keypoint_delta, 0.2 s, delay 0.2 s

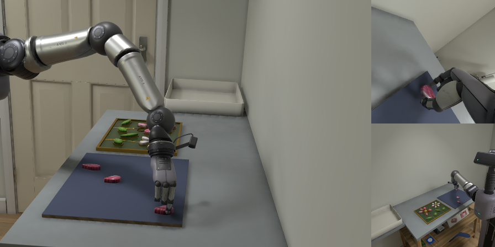R -17 492 928, 0 100 0, 14 0 -99, 19, tips 13 17 104, 13 61 105, 6 36 62, -8 34 55. Base. Camera 520, 2 30 95, 100 -5 0

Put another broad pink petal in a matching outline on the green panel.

R500504500501499492499499509t500506500i500494500m500500500r500500500 B500500500
